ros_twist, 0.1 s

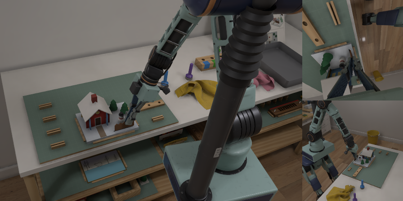R 330 224 71, -7 37 -93, -98 -17 0, 2. Base. Camera -451 427 884, 71 -26 -66, -27 -96 8

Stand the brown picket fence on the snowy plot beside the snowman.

twist: {linear: {x: 0.013, y: 0.011, z: -0.012}, angular: {x: 0.00, y: 0.00, z: 0.00}}
gripper: {position: 0.000}
cmd_vel: {linear: {x: 0.000, y: 0.000}, angular: {z: 0.00}}
